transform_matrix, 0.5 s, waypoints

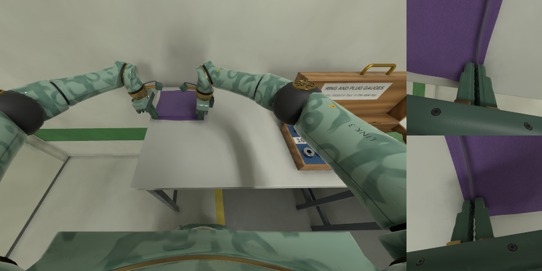R 589 16 15, 1 15 -99, 100 -2 0, 5. L 594 224 15, -1 -22 -98, -100 3 0, 3. Base. Head 0 54. Camera 147 0 479, 58 0 -81, 0 -100 0
right matrix: 0.020 1.000 0.006 0.589 0.989 -0.021 0.146 0.016 0.146 0.003 -0.989 0.015; gripper: 0.005
left matrix: -0.030 -1.000 -0.009 0.594 -0.975 0.031 -0.221 0.224 0.221 0.002 -0.975 0.015; gripper: 0.003
base: 0.000 0.000 0.000
head: 0.001 0.949

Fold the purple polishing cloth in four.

right matrix: 0.022 1.000 -0.003 0.589 0.989 -0.021 0.146 0.016 0.146 -0.006 -0.989 0.011; gripper: 0.002
left matrix: -0.028 -0.999 -0.015 0.594 -0.976 0.031 -0.218 0.224 0.218 0.009 -0.976 0.011; gripper: 0.000
head: 0.002 0.949
